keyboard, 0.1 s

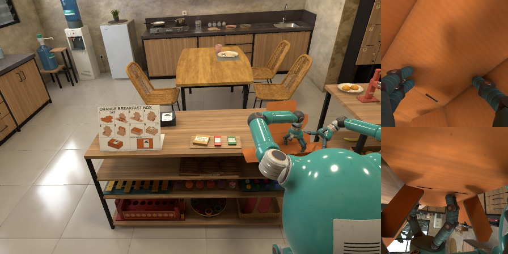R 688 972 1243, -80 57 -18, 31 13 -94, 126, tips 0 -99 129, 12 96 133, -12 96 133. L 601 993 1258, 9 99 7, -68 1 73, 92, tips 0 53 145, 12 -57 146, -12 -56 147. Base. Camera 1813, -3 54 84, 100 6 0

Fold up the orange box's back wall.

R> d6 w7 k1 q1 l1 L> d2 w1 z6 thumb 0 1 0 index 0 -2 0
